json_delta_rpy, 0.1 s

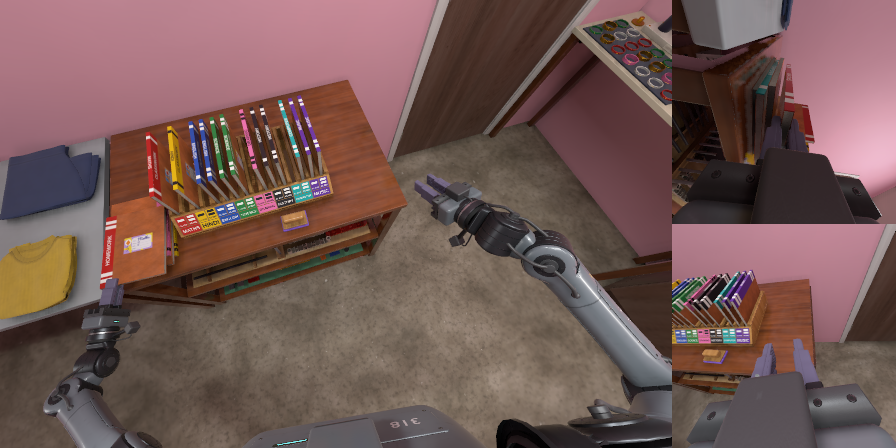R 496 -274 256, 84 33 -43, 37 -93 0, 28. L 401 623 56, 100 -2 -2, 2 -1 100, 12. Base. Camera 215 -8 789, 36 -5 -93, -14 -99 0

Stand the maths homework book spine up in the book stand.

{"left": {"position": {"x": 5.3, "y": 0.3, "z": 22.4}, "rotation": {"roll": 3.6, "pitch": 0.4, "yaw": 0.0}, "grip": 0.00}}
